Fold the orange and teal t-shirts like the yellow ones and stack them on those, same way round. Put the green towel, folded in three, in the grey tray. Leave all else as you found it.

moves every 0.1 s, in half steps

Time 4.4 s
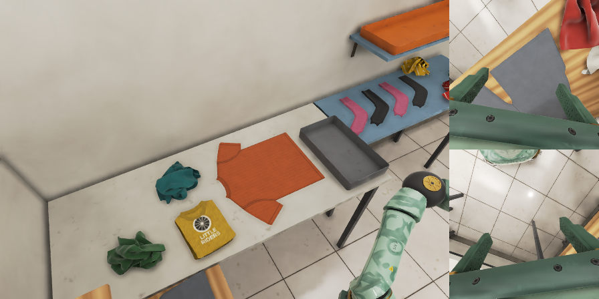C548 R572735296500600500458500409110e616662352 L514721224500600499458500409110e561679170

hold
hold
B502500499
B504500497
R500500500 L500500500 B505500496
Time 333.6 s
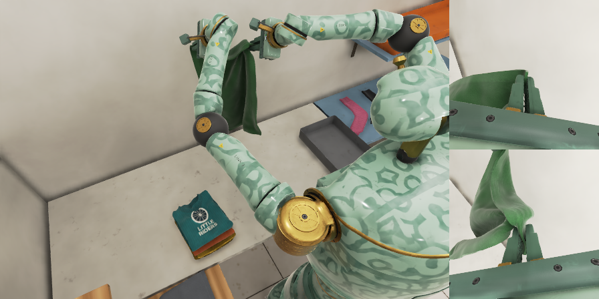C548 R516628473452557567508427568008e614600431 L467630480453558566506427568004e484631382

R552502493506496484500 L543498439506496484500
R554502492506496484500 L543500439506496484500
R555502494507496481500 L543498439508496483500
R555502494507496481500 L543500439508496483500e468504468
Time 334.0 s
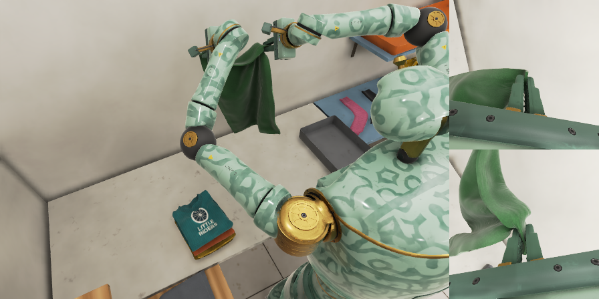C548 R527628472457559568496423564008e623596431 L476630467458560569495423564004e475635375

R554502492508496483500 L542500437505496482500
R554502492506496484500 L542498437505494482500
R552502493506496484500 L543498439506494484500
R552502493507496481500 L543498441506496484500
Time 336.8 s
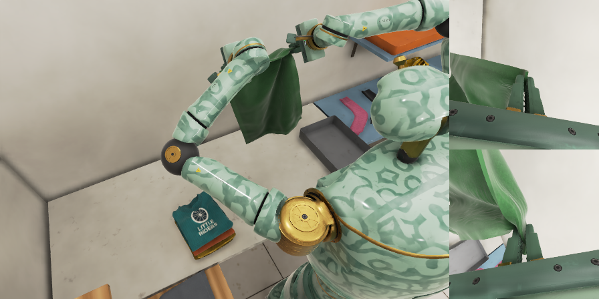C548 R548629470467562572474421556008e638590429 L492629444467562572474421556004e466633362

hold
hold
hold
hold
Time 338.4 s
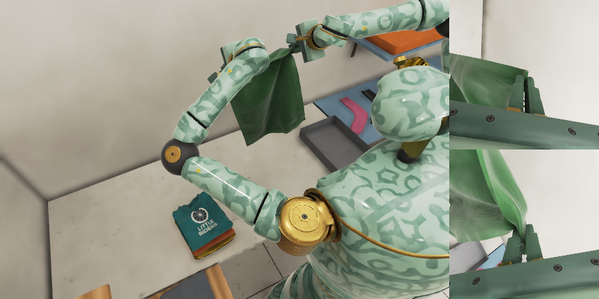C548 R548629470467562572474421556008e638590429 L492629444467562572474421556004e466633362

hold
hold
hold
hold
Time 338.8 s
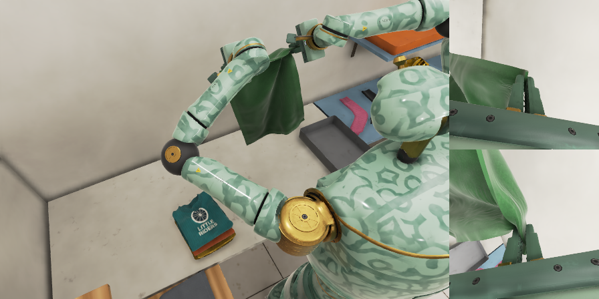C548 R548629470467562572474421556008e638590429 L492629444467562572474421556004e466633362

hold
hold
hold
hold
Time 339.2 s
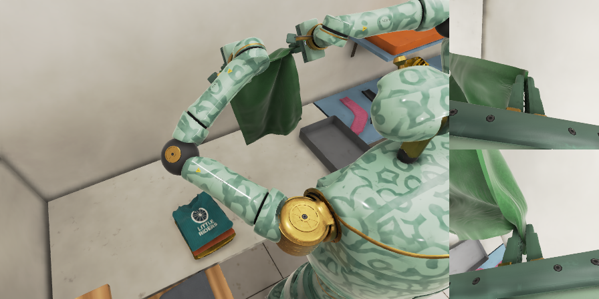C548 R548629470467562572474421556008e638590429 L492629444467562572474421556004e466633362

hold
hold
hold
hold
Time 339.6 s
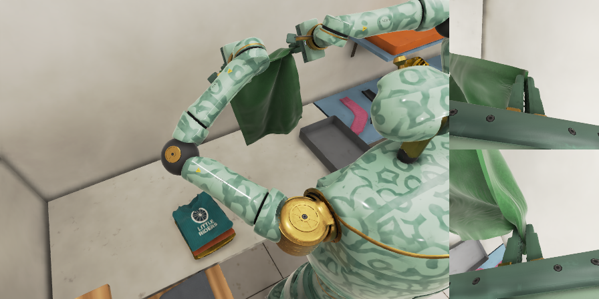C548 R548629470467562572474421556008e638590429 L492629444467562572474421556004e466633362

hold
hold
R502500499
R502502499498498501500 L502498499
R501508498495498504500
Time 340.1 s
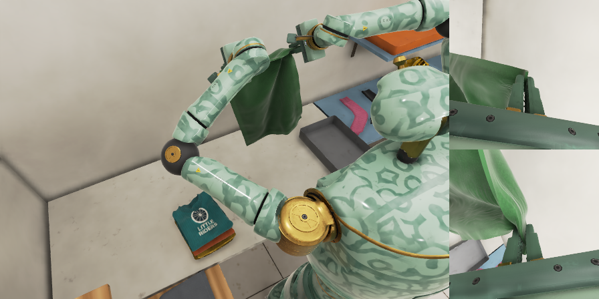C548 R548630470466562571474422557008e639590429 L492629444467562572474421556004e466633362

R501516498492498507500 L505496503
R500524500486498508500 L507494504
R500532500481498512500 L510492505
R500538500477496513500 L510492505
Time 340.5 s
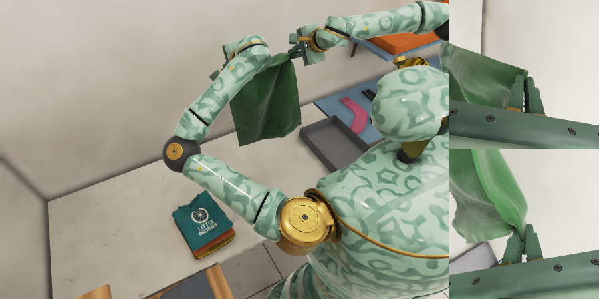C548 R547636470461567563479427565008e641595433 L494628446467562572474421556004e467632364

R500542500474496516500 L511490507
R500542500474496516500 L512490507
R499542498474496516500 L512492507
R499542496474494516500 L512494507
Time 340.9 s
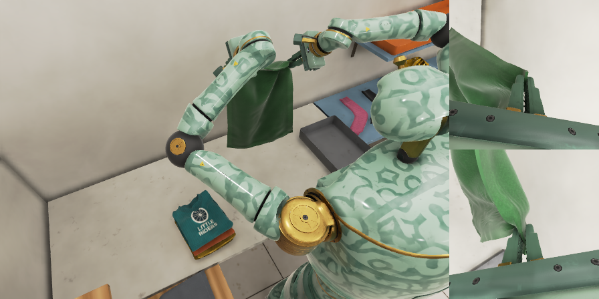C548 R547645470451573547485439578008e646604439 L496627447467562571474421556004e469630366

R497544497474494516500 L512494507
R497544497474496516500 L512494507
R497544497474496516500 L512494507
R494542495474496516500 L512494507
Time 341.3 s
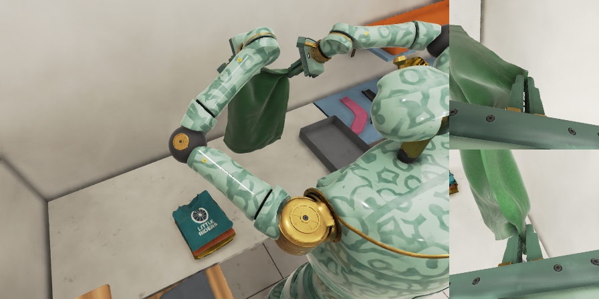C548 R546655469441574531488454588008e651615444 L499626449467562571474421556004e471629368

R490544495474496516500 L512496507
R487544491474496516500 L512496507
R482544489474496516500 L512496507
R478544483474496516500 L512496507
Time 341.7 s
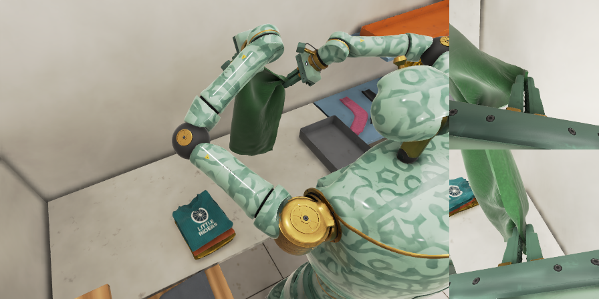C548 R543664467432571515490471595008e653626447 L501625451467562571474421556004e473628370

R473544481474496516500 L514496506
R471544479474496516500 L514496506
R468542478474496516500 L512496507
R468540478475496516500 L512498507
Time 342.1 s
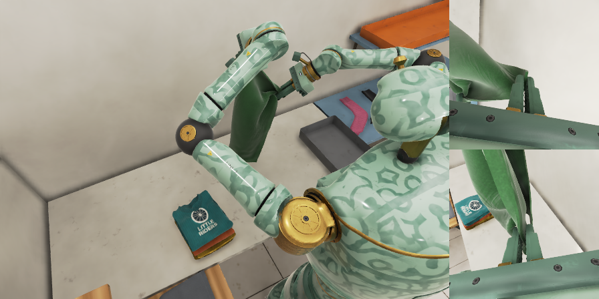C548 R536674463423564499490489599008e651637450 L504625453467562572474421556004e475627372

R473534479479496514500 L512498505
R478526483484496511500 L509498503
R484518488490498507500
R489512493493500504500 L504498499
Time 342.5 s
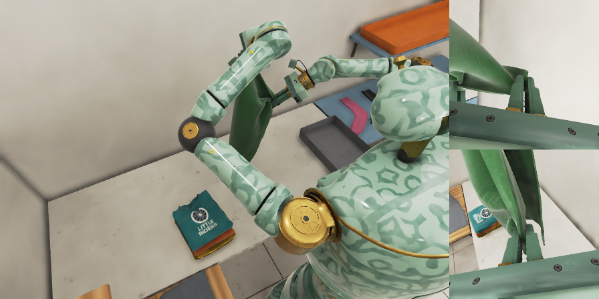C548 R532679460419558491488499599008e648646450 L505625454467562571474421556004e476626373

L502498499
hold
hold
R501500498
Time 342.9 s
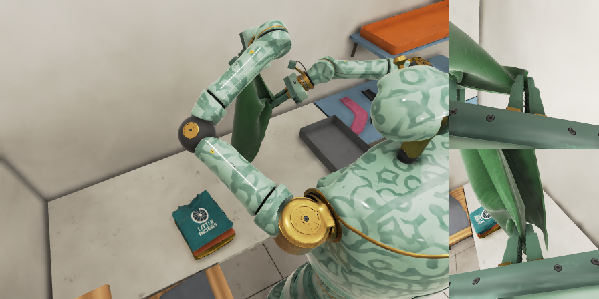C548 R532679460419558490488500599008e648647450 L506625454467562572475421556004e476626373

hold
hold
hold
hold
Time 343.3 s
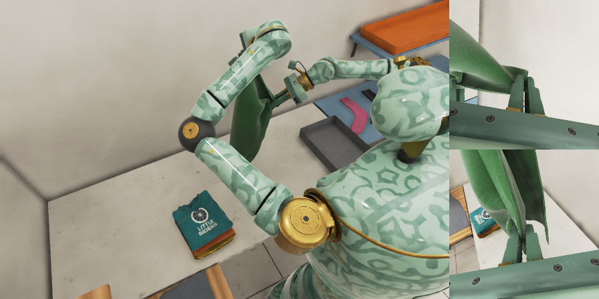C548 R532680460419558490488500599008e648647450 L506625454467562572475421556004e476626373

hold
hold
hold
hold
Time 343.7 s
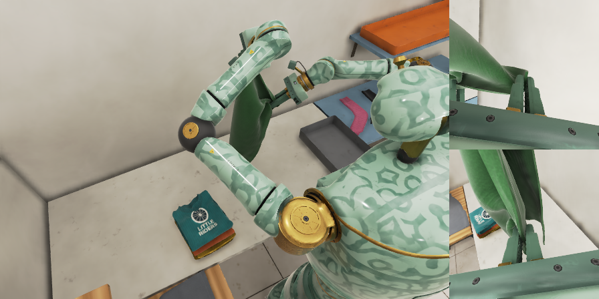C548 R532680460419558490488500599008e648647450 L506625454467562572475421556004e476626373

hold
hold
hold
hold
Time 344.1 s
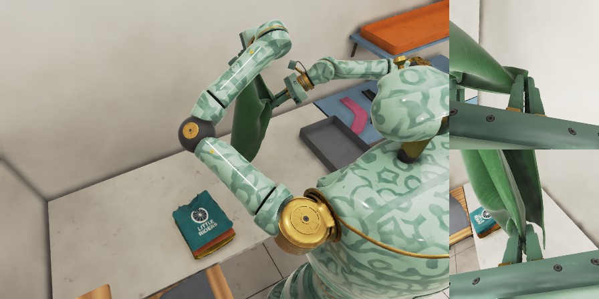C548 R532680460419558490488500599008e648647450 L506625454467562572474421556004e476626373

hold
hold
hold
hold
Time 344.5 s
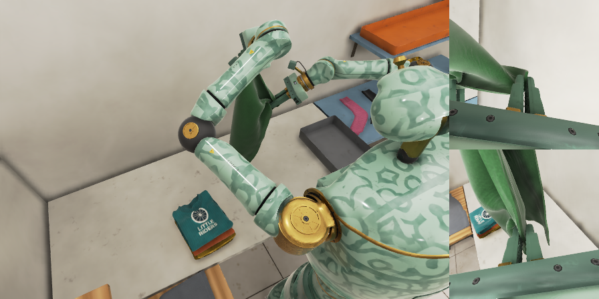C548 R532680460419558490488500599008e648647450 L506625454467562572474421556004e476626373

hold
hold
hold
hold
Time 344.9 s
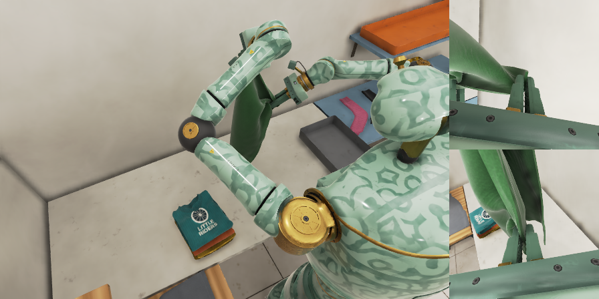C548 R532680460419558490488500599008e648647450 L506625454467562572475421556004e476626373

hold
hold
hold
hold
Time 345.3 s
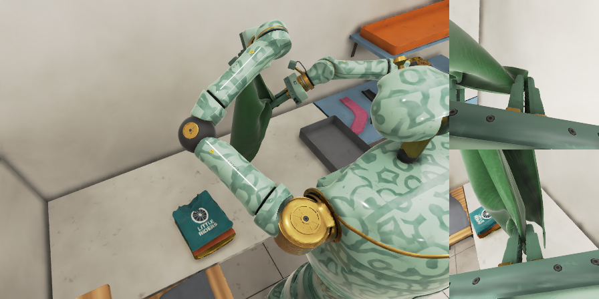C548 R532680460419558490488500599008e648647450 L506625454467562572475421556004e476626373

hold
hold
hold
hold
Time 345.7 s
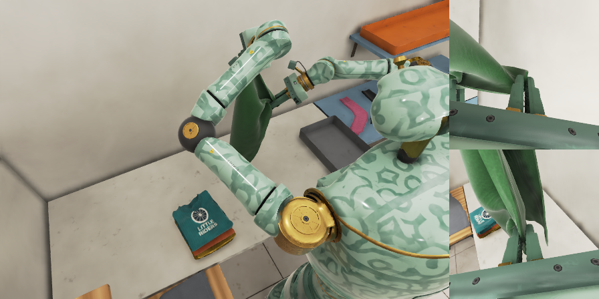C548 R532680460419558490488500599008e648647450 L506625454467562572475421556004e476626373

hold
hold
hold
hold
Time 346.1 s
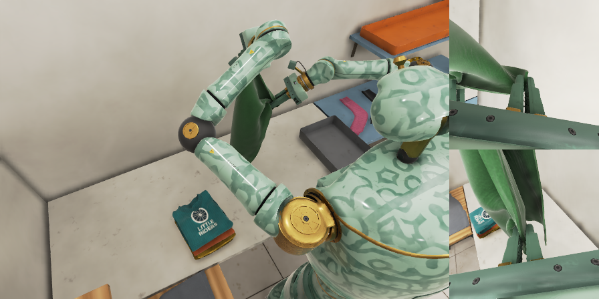C548 R532680460419558490488500599008e648647450 L506625454467562572475421556004e476626373

hold
hold
hold
hold
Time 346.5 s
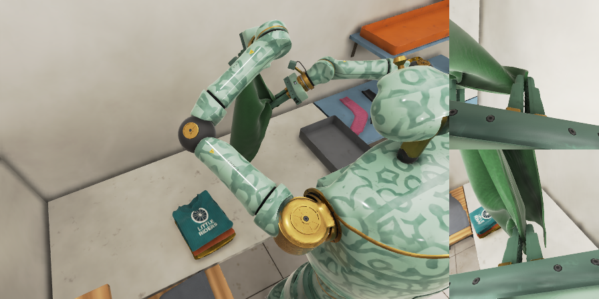C548 R532680460419558490488500599008e648647450 L506625454467562572475421556004e476626373

hold
hold
R499494498
R499490498500500500517
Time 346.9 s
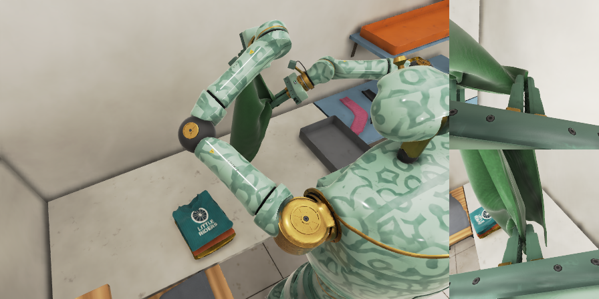C548 R532679460419558490488500599008e648647450 L506625454467562572475421556004e476626373

R498488499
R498490499500500500529
hold
hold
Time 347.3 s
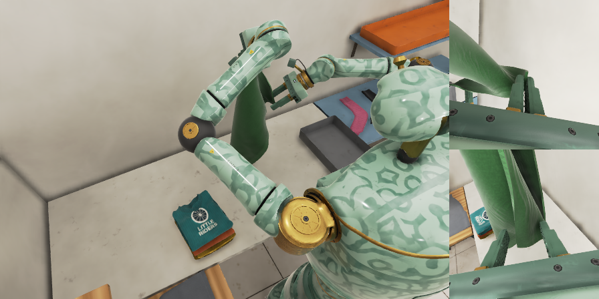C548 R531678460419558491488500599051e647646450 L506625454467562572474421556004e476626373

hold
hold
hold
hold
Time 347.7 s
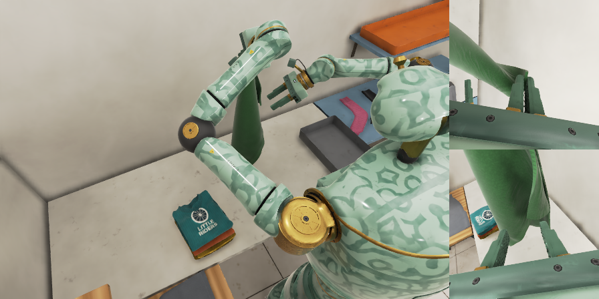C548 R531678460419558490488500599051e647646450 L506625454467562572474421556004e476626373

hold
hold
hold
hold
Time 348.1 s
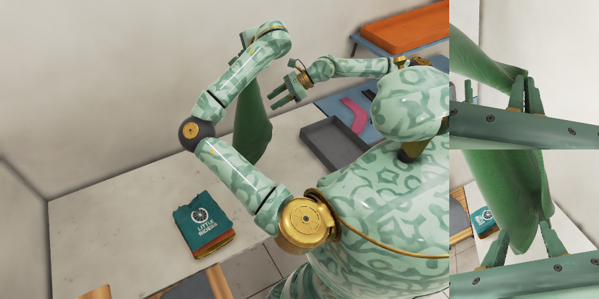C548 R531678460419558490488500599051e647646450 L506625454467562572474421556004e476626373

hold
hold
hold
hold
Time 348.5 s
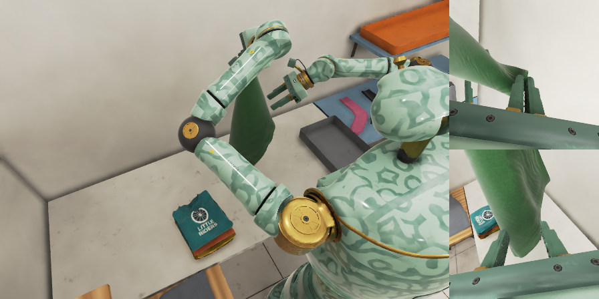C548 R531678460419558490488500599051e647646450 L506625454467562572474421556004e476626373

hold
hold
hold
hold
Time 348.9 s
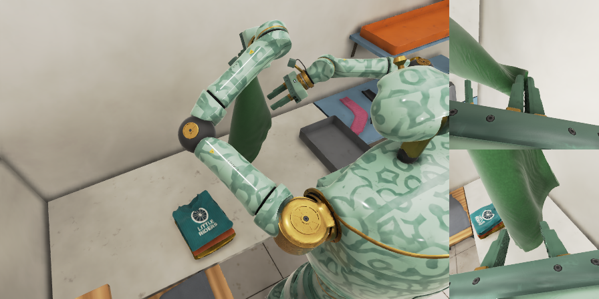C548 R531678460419558490488500599051e647646450 L506625454467562572474421556004e476626373

hold
hold
hold
hold
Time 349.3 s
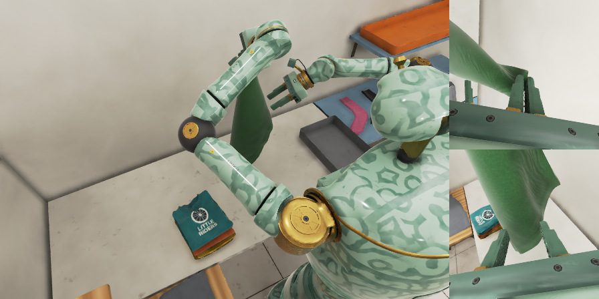C548 R531678460419558490488500599051e647646450 L506625454467562572474421556004e476626373

hold
hold
hold
hold
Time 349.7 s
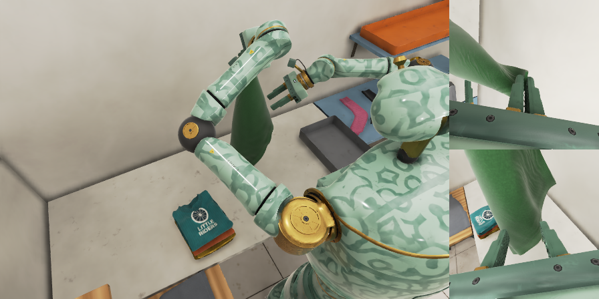C548 R531678460419558490488500599051e647646450 L506625454467562572474421556004e476626373

hold
hold
hold
hold
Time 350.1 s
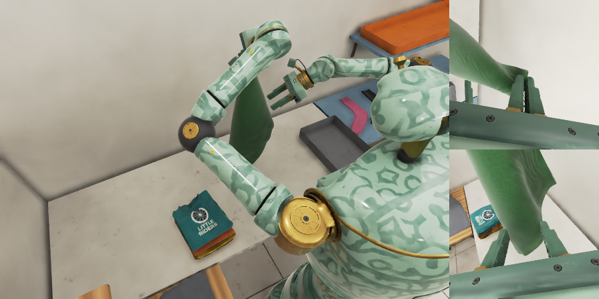C548 R531678460419558490488500599051e647646450 L506625454467562572474421556004e476626373

hold
hold
hold
hold
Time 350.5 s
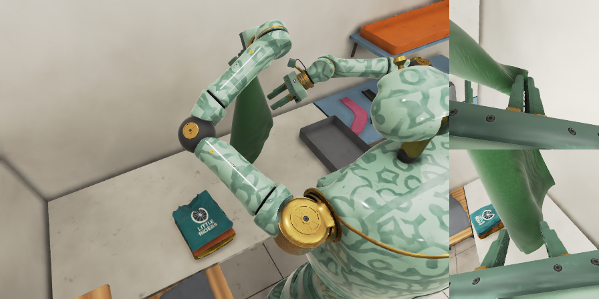C548 R531678460419558490488500599051e647646450 L506625454467562572474421556004e476626373

hold
hold
hold
hold
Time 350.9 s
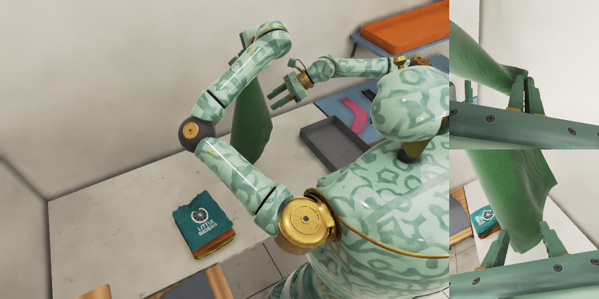C548 R531678460419558490488500599051e647646450 L506625454467562572474421556004e476626373

hold
hold
hold
hold
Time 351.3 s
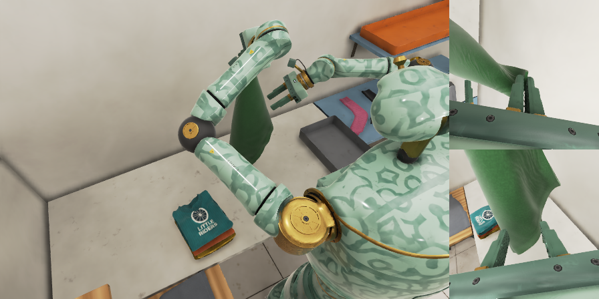C548 R531678460419558490488500599051e647646450 L506625454467562572474421556004e476626373

hold
hold
hold
hold
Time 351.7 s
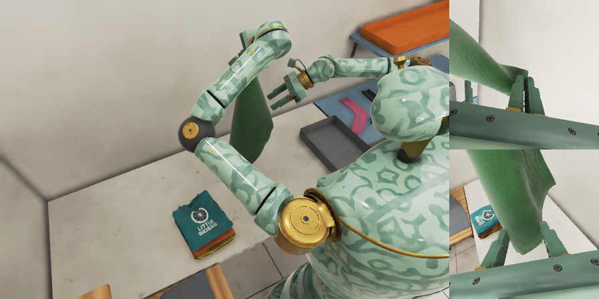C548 R531678460419558490488500599051e647646450 L506625454467562572474421556004e476626373

hold
hold
hold
hold
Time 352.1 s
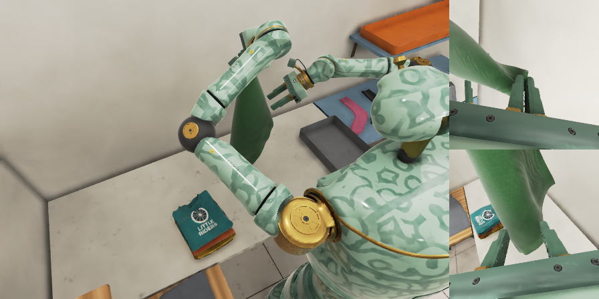C548 R531678460419558490488500599051e647646450 L506625454467562572474421556004e476626373

hold
hold
hold
hold
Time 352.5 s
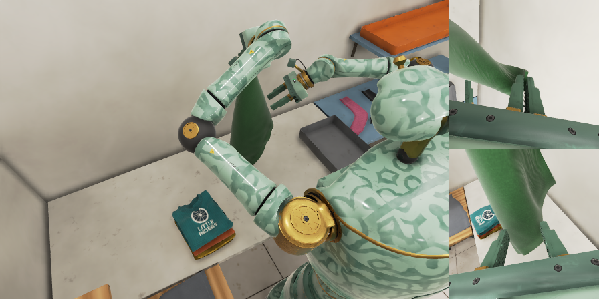C548 R531678460419558490488500599051e647646450 L506625454467562572474421556004e476626373

hold
hold
hold
hold
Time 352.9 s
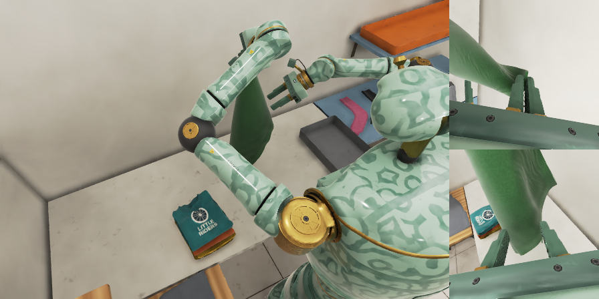C548 R531678460419558490488500599051e647646450 L506625454467562572474421556004e476626373

hold
hold
hold
hold
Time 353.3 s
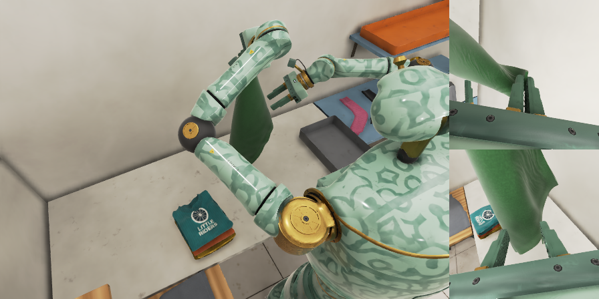C548 R531678460419558490488500599051e647646450 L506625454467562572474421556004e476626373

hold
hold
hold
hold
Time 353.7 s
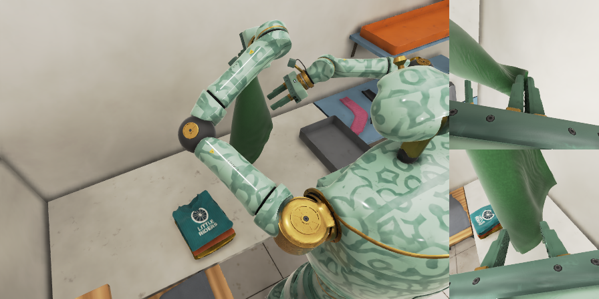C548 R531678460419558490488500599051e647646450 L506625454467562572474421556004e476626373

hold
hold
hold
hold
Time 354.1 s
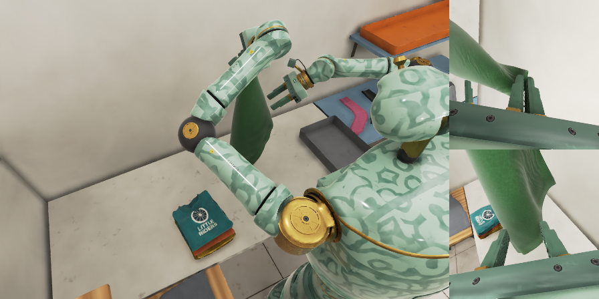C548 R531678460419558490488500599051e647646450 L506625454467562572474421556004e476626373

hold
hold
hold
hold
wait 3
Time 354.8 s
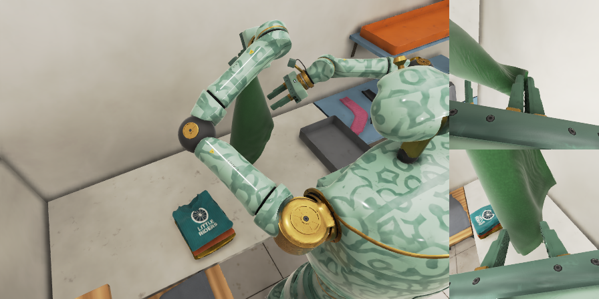C548 R531678460419558490488500599051e647646450 L506625454467562572474421556004e476626373

hold
hold
hold
hold
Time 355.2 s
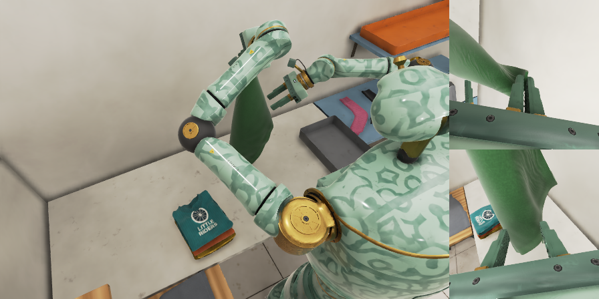C548 R531678460419558490488500599051e647646450 L506625454467562572474421556004e476626373

hold
hold
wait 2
R501498498
R504498499501498502500 L501498498502504499500
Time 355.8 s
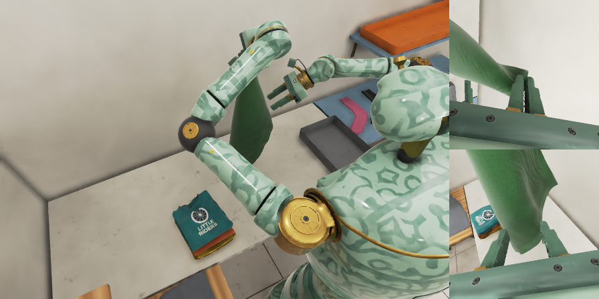C548 R531677460419558490488500599051e647646450 L506625454467562572475421556004e476626373

R509498502 L501498496502510499500
R511496501499498502500 L500498494500514500500e491520497
R513494500499496502500 L500498494500516500500
R516496504499494502497 L500500494500520500500
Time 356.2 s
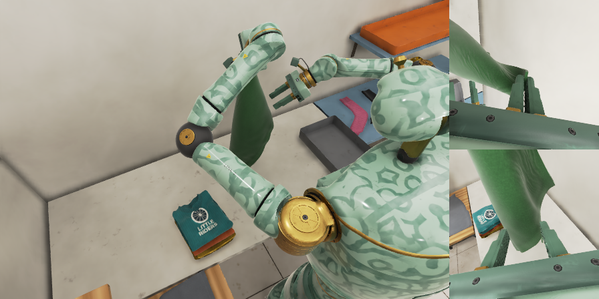C548 R534677460418556488486500599049e649647450 L506624453476561575481421558004e474630372

R516496506499494502500 L500498494501524502500
R516496504 L500498494500524500500
R515494502501496502500 L500498494500524500500
R515494500499494502500 L500498494500524500500
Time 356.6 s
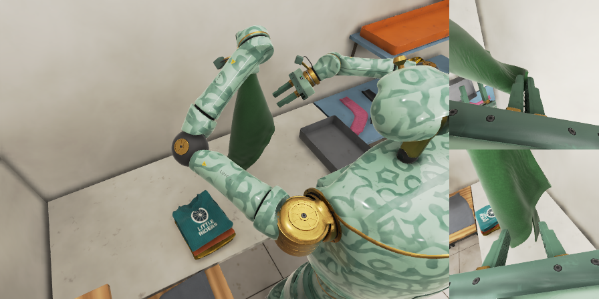C548 R537676461418555485482500598048e652648450 L506624452489562578492421561004e471634370

R515496500499494502500 L500500494500524500500
R513498500499494502500 L500500494502524499500
R511496501499494502500 L502500493502524499500
R508496500501496502500 L500498492500524500500
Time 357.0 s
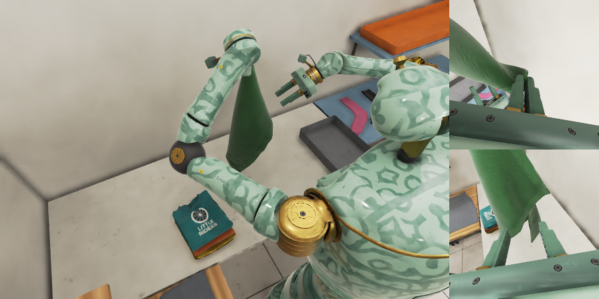C548 R539675462417553481478501598048e654650449 L506625450504561579503421561004e469639368

R508498498501496502500 L500498492500524500500
R506498498499494502500 L500498494500524500500
R504498499499494502500 L500498494500524500500
R503498495499494504497 L500500494500524500500
